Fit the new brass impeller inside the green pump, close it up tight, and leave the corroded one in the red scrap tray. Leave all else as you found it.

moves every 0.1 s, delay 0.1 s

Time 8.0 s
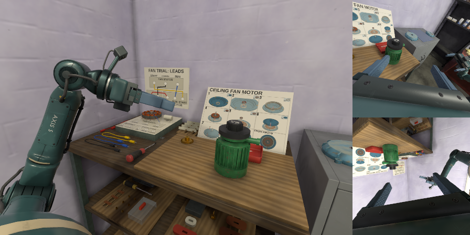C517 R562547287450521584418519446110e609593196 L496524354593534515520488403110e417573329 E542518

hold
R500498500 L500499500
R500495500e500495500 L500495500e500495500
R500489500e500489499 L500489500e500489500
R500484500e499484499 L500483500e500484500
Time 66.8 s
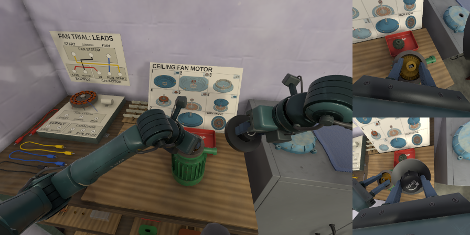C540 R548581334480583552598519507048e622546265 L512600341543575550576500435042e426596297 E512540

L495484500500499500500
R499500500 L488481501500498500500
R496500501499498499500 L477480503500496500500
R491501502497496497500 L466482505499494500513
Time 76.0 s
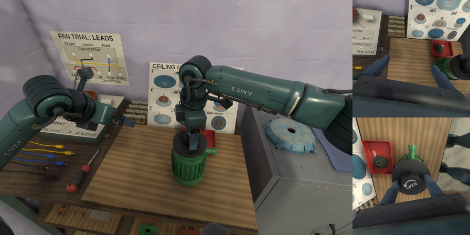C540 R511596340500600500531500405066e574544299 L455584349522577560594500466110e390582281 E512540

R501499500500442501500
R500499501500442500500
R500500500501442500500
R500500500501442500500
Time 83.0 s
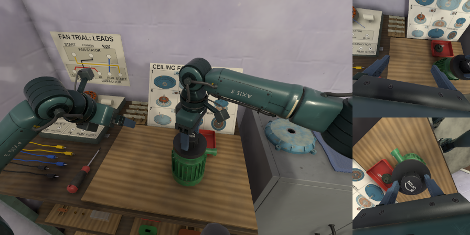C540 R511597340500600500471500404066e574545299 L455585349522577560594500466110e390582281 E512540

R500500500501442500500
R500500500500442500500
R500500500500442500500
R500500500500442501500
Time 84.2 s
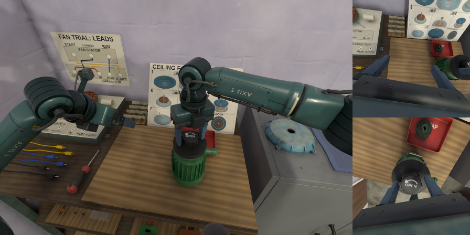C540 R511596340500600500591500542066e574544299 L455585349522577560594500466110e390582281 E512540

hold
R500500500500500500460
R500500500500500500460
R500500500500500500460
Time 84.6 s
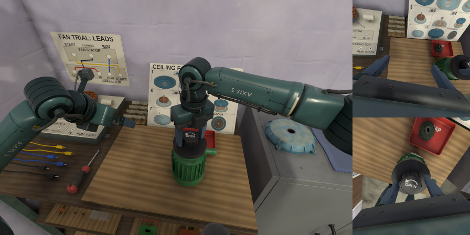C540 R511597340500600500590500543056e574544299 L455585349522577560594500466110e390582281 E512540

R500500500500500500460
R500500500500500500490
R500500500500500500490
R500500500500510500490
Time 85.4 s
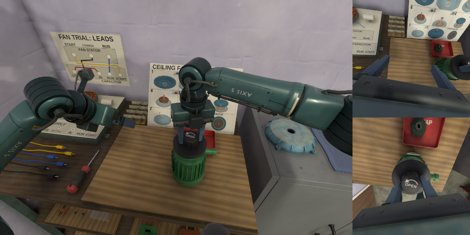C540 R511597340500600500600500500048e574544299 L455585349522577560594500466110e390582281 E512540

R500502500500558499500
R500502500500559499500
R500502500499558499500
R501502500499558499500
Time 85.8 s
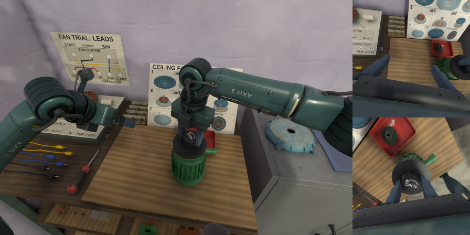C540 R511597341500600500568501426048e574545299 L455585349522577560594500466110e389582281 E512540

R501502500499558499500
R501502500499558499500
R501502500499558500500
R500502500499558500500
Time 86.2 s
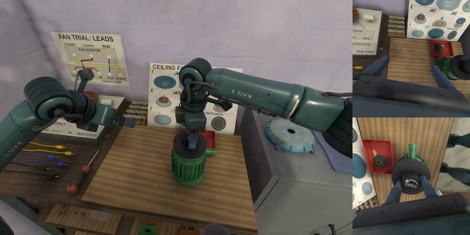C540 R511597341500600501492501400048e574546299 L455585349522577560594500466110e390582281 E512540

R500502500498559500500
R500502500498558500500
R500502500498559500500
R500502500499559500500
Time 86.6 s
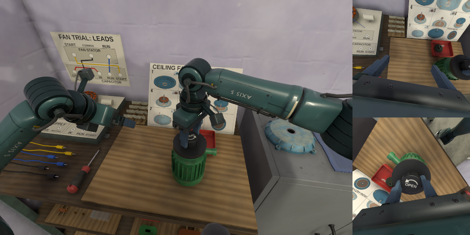C540 R511597341500600501421501439048e573546299 L455585349522577560594500466110e390582281 E512540

R500502500499558501500
R500502500499558501500
R500502500499558501500
R500502500499558501500e501508499
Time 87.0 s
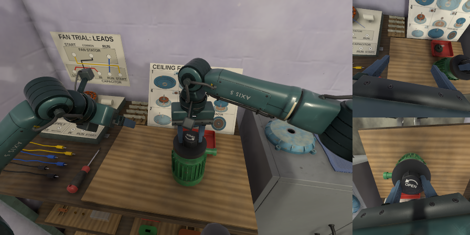C540 R511597341501600501402501517048e573547299 L455585349522577560594500466110e390582281 E512540

R500502500499558501500
R500502500499558501500
R500502500500558500500
R500502500500556500500
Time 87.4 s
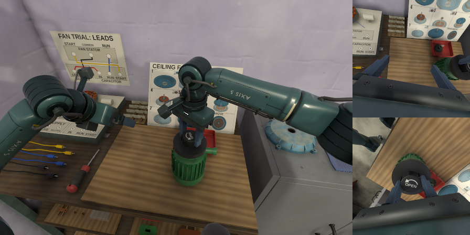C540 R511596341500600500446500584048e573549299 L455584349522577560594500465110e390582281 E512540

R500502500500552500500
R500502500500538500500
R500502500500520500500
hold
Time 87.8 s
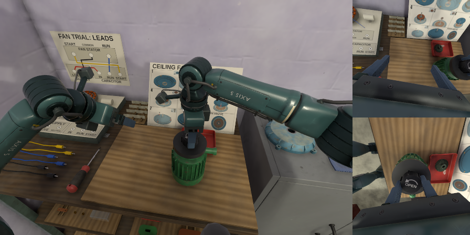C540 R511596341500600500506500600048e573550299 L455584349522577560594500465110e390582281 E512540

hold
hold
R500502500500499500518
hold
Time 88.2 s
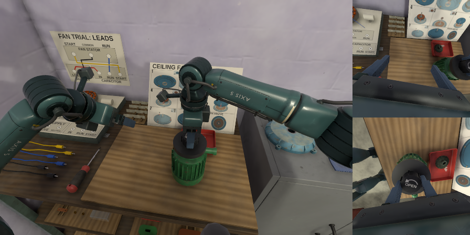C540 R511596341500600500509500600048e573550299 L455584349522577560594500466110e390582281 E512540

hold
R500500500500500500500
hold
hold
R500500500500490500500
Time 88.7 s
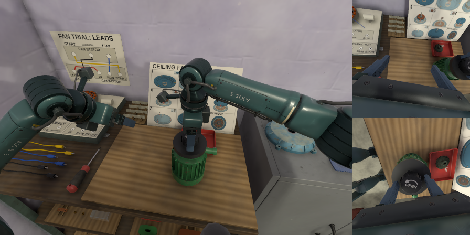C540 R511597340500600500508500600066e573550299 L455584349522577560594500466110e390582281 E512540

R500499500500473500500
R500499500500457500500
R500500500500448500500
R500500500500444501500
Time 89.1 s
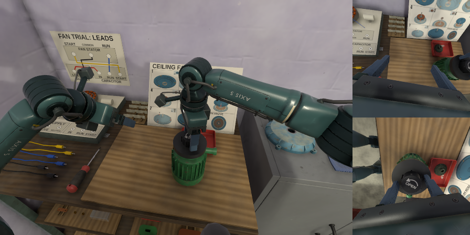C540 R511596340500600500466500594066e573549299 L455584349522577560594500466110e390582281 E512540

R500500500500442501500
R500500500500442500500
R500500500501442500500
R500499500501442501500
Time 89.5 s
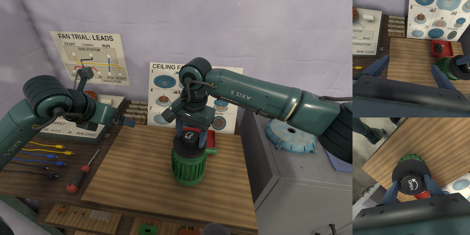C540 R511597340500600500408500539066e573547299 L455584349522577560594500466110e390582281 E512540

R500499500500442501500
R500500500500442500500
R500500500500442500500
R500500500500442500500
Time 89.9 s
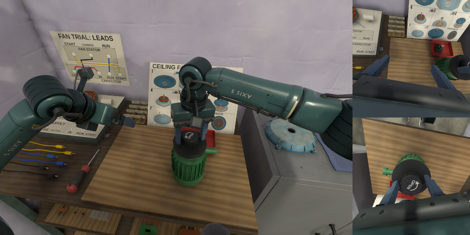C540 R511596340500600500409500458066e573546299 L455584349522577560594500466110e390582281 E512540

R500499500500442501500
R500500500500444501500
R500500500501449500500
R500500500501463500500
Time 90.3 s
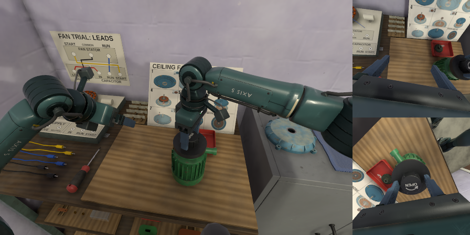C540 R511596340500600500467500406066e574545299 L455584349522577560594500466110e390582281 E512540

R500500500500481500500
hold
hold
R500500500500501500460
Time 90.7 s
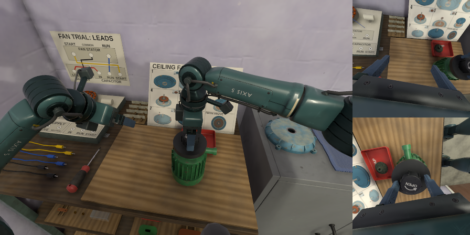C540 R511596340500600500492500400066e574545299 L455584349522577560594500466110e390582281 E512540

R500500500500501500460
R500500500500500500460
R500500500500500500460
R500500500500500500490
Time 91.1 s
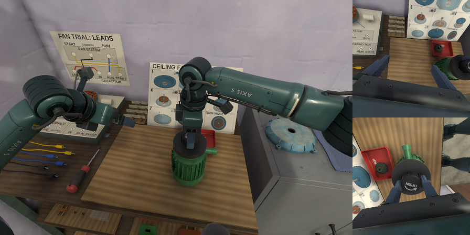C540 R511596340500600500492500400048e574545299 L455584349522577560594500466110e390582281 E512540

R500500500500500500490
R500500500500506500490
R500501500500517500500
R500501500500532500500
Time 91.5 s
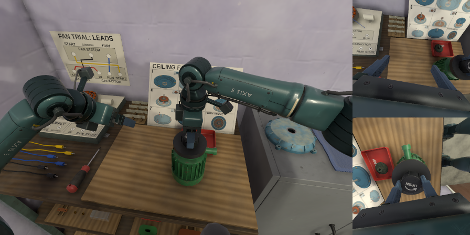C540 R511596340500600500486500401048e574545299 L455584349522577560594500466110e390582281 E512540

R500501500500547500500
R500502500500555500500
R500502500500558500500
R500502500499558500500e499506500
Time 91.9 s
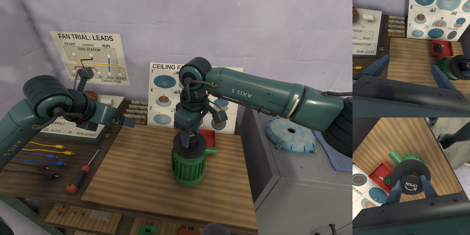C540 R511596340500600500428500431048e574545299 L455584349522577560594500466110e390582281 E512540

R500502500499558500500
R500502500499558500500
R500502500499559500500
R500502500499559500500
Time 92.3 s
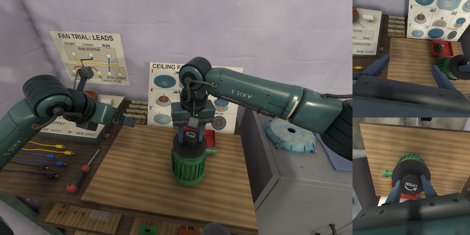C540 R511596340500600501400500507048e574547299 L455584349522577560594500465110e390582282 E512540

R500502500499558500500
R501502500499552500500
R501502500499541500500
R501502500499531500500
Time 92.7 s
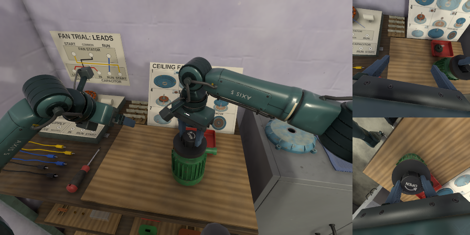C540 R511596340500600501433499574048e574548299 L455584349522577560594500466110e390582282 E512540

R501502500499525500500
R501502500499523500500
R501502500499522500500
R501502500499522500500
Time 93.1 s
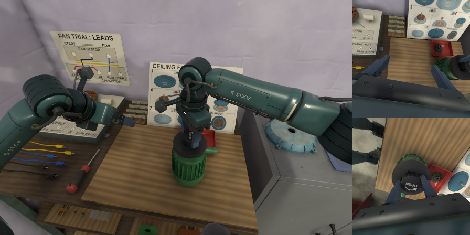C540 R511596340500600501463499593048e573548299 L455584349522577560594500466110e390582282 E512540

R501502500499522500500
R501502500499522500500e500505499
R501502500499523500500
R501502500499519500500
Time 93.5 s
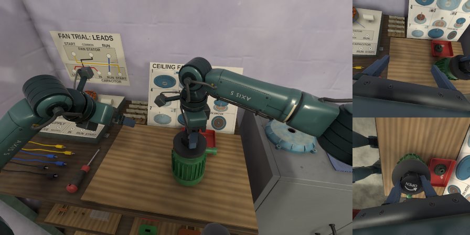C540 R511596341500600501491499600048e573550299 L455584349522577560594500466110e390582281 E512540

hold
hold
hold
R500502500499503500500
R500502500499500500532
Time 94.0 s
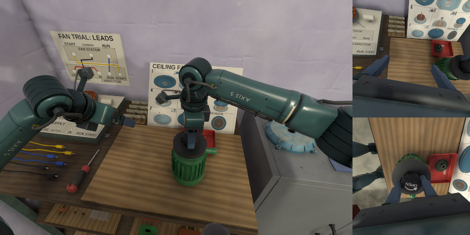C540 R511596341500600500499500600048e573550299 L455584349522577560594500466110e390582281 E512540

hold
R500501500
R500499500500501500500
hold
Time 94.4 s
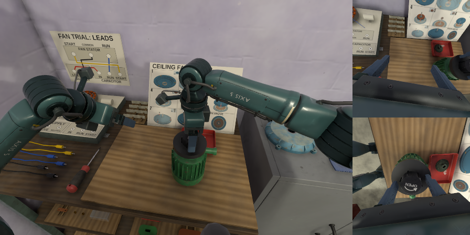C540 R511597340500600500499500600080e573550299 L455584349522577560594500466110e390582281 E512540

hold
hold
R500496500
R500491499
R501483499501500500500
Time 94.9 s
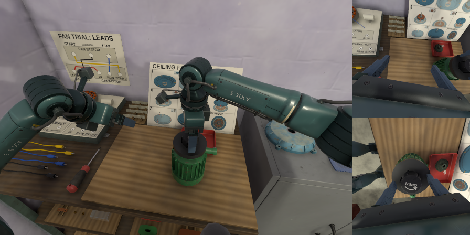C540 R511595340500600500499500600080e573549299 L455584349522577560594500466110e390582281 E512540

R504478498502500501500
R509477496505500503500
R514479493507501504504
R520484490511501506500
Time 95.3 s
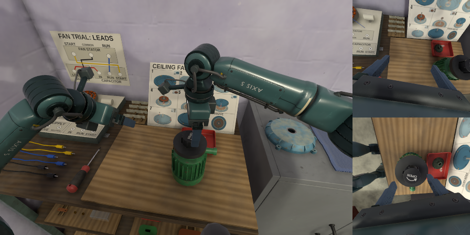C540 R514586339497600506500493600083e580546297 L455584349522577560594500465110e390582281 E512540

R525488487513501507507
R528491485515502508500
R528492485515502509506
R528492485515501509500
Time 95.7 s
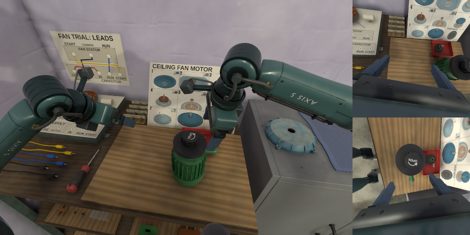C540 R525582333486595527504473596096e600548288 L455584349522577560594500465110e390582281 E512540

R528492485515501508507
R526492486514502507500
R522493488512501506506
R515495492508500505500
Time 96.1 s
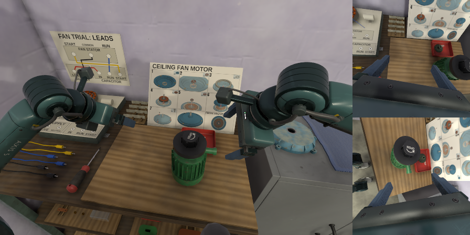C540 R536579327477585546509455589110e616551273 L455584349522577560594500465110e390582281 E512540

R509497495505500503500
R504499497
hold
R500500500
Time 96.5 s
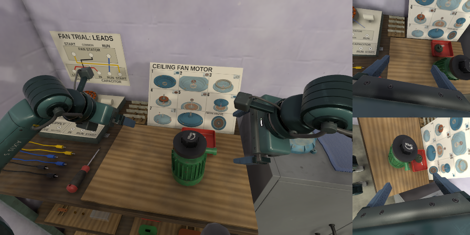C540 R538578325474583550511451586110e619552268 L455584349522577560594500465110e390582281 E512540

hold
hold
hold
hold
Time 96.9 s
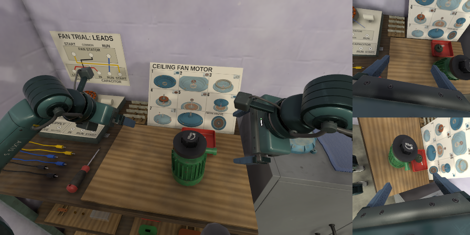C540 R538578325474583550511451586110e619552269 L455584349522577560594500466110e390582281 E512540

hold
hold
hold
hold
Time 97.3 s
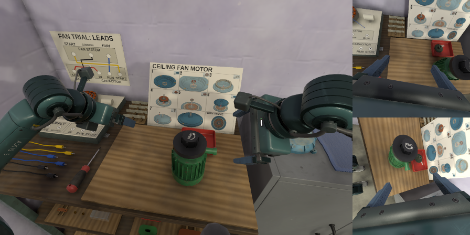C540 R538578325474583550511451587110e619552269 L455584349522577560594500466110e390582281 E512540

done
